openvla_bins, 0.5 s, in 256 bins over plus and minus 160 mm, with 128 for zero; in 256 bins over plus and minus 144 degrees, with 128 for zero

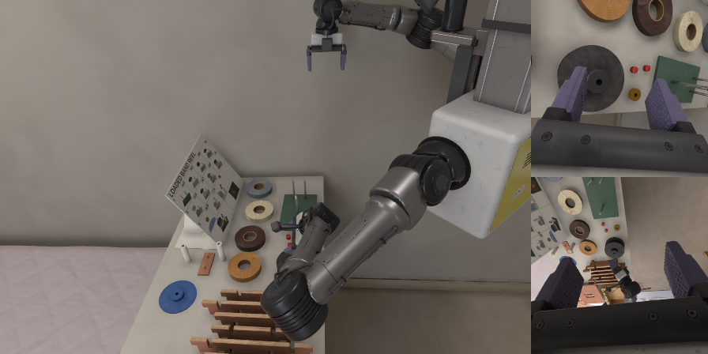R 197 -363 1160, 7 83 56, 99 0 -12, 94. L 82 192 1102, -41 44 80, 9 -85 52, 68. Base. Camera 987, -12 -80 -59

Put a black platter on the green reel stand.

128 128 128 128 128 128 255 145 152 147 118 137 153 184 128 128 128
